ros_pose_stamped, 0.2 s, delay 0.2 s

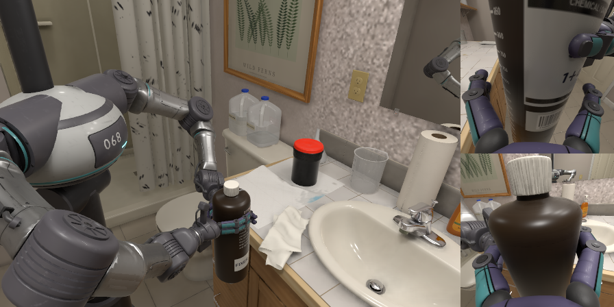R 347 30 256, 47 88 0, 88 -47 0, 70, tips 0 -40 96, 8 41 97, -8 42 97. L 344 39 208, 53 -85 -4, -85 -53 0, 83, tips 0 58 91, 8 -57 92, -8 -57 92. Camera 456 -468 654, -19 87 -46, 97 22 1
right_pose: {position: {x: 0.3472, y: 0.0302, z: 0.2557}, orientation: {x: -0.606, y: -0.364, z: -0.606, w: 0.363}}
right_gripper: {position: 0.0704}
right_thumb: {thumb_x: 0.0000, thumb_y: -0.0403, thumb_z: 0.0963}
right_index: {index_x: 0.0076, index_y: 0.0414, index_z: 0.0968}
right_middle: {middle_x: -0.0076, middle_y: 0.0415, middle_z: 0.0967}
left_pose: {position: {x: 0.3435, y: 0.0394, z: 0.2082}, orientation: {x: 0.630, y: -0.350, z: 0.607, w: 0.336}}
left_gripper: {position: 0.0832}
left_thumb: {thumb_x: 0.0000, thumb_y: 0.0577, thumb_z: 0.0910}
left_index: {index_x: 0.0076, index_y: -0.0572, index_z: 0.0921}
left_middle: {middle_x: -0.0076, middle_y: -0.0568, middle_z: 0.0923}

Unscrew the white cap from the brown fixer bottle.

right_pose: {position: {x: 0.3468, y: 0.0304, z: 0.2573}, orientation: {x: -0.606, y: -0.365, z: -0.607, w: 0.363}}
right_gripper: {position: 0.0557}
right_thumb: {thumb_x: 0.0000, thumb_y: -0.0003, thumb_z: 0.0893}
right_index: {index_x: 0.0076, index_y: 0.0031, index_z: 0.0918}
right_middle: {middle_x: -0.0076, middle_y: 0.0033, middle_z: 0.0918}
left_pose: {position: {x: 0.3190, y: 0.0773, z: 0.2511}, orientation: {x: 0.687, y: -0.415, z: 0.527, w: 0.280}}
left_thumb: {thumb_x: 0.0000, thumb_y: 0.0556, thumb_z: 0.0931}
left_index: {index_x: 0.0076, index_y: -0.0557, index_z: 0.0938}
left_middle: {middle_x: -0.0076, middle_y: -0.0538, middle_z: 0.0943}
